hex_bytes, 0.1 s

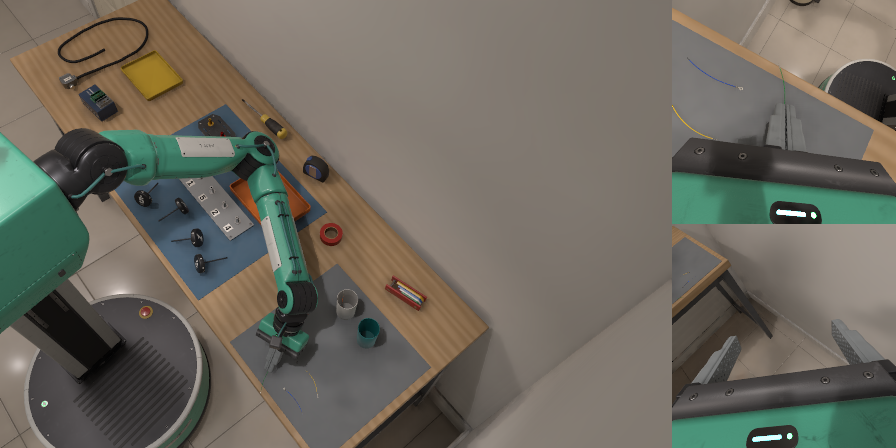R -461 1183 -57, 80 60 1, -3 5 -100, 110. L -99 1373 394, -30 81 -50, -86 0 52, 0. Camera 1389, 4 87 50, 100 -4 0

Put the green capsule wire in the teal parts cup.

80080080080080080000081F7E37917E87B080BFFF
